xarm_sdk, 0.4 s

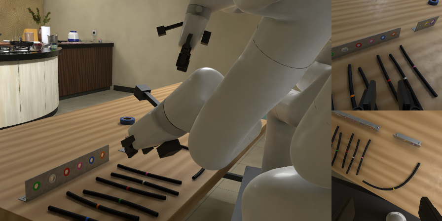R 371 -277 1102, 18 27 -95, 23 -95 -22, 89. L 364 67 954, 63 -46 -62, -57 -82 2, 32. Camera 93 749 1214, 29 -93 -23, -95 -31 5
right.set_servo_cartesian([371.4, -277.0, 1101.8, -166.7, -13.3, 10.8])
right.set_gripper_position(850)
left.set_servo_cartesian([364.3, 67.0, 954.2, 178.1, -51.5, -33.5])
left.set_gripper_position(308)

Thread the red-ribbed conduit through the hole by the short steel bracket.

right.set_servo_cartesian([371.5, -277.3, 1101.7, -166.6, -13.3, 10.7])
left.set_servo_cartesian([364.4, 40.7, 905.8, 179.6, -53.1, -17.4])
